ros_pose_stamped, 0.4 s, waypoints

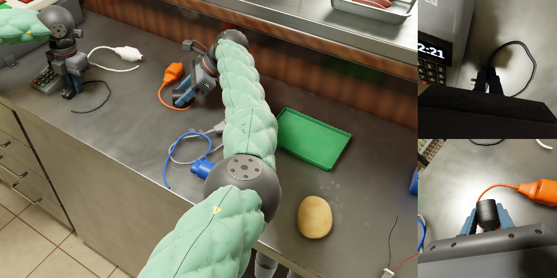R 956 169 24, -41 53 -74, 79 62 0, 41. L 831 456 12, 0 0 -100, 13 -99 0, 8. Camera 321 -343 698, 58 38 -72, 55 -84 0
right_pose: {position: {x: 0.9564, y: 0.1693, z: 0.0241}, orientation: {x: -0.408, y: -0.839, z: -0.159, w: 0.324}}
right_gripper: {position: 0.0412}
left_pose: {position: {x: 0.8312, y: 0.4557, z: 0.0124}, orientation: {x: 0.998, y: 0.065, z: -0.002, w: 0.001}}
left_gripper: {position: 0.0083}

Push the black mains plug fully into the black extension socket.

right_pose: {position: {x: 0.9573, y: 0.1694, z: 0.0348}, orientation: {x: -0.409, y: -0.838, z: -0.157, w: 0.324}}
right_gripper: {position: 0.0316}
left_pose: {position: {x: 0.8309, y: 0.4559, z: 0.0250}, orientation: {x: 0.998, y: 0.060, z: -0.001, w: 0.001}}
left_gripper: {position: 0.0000}
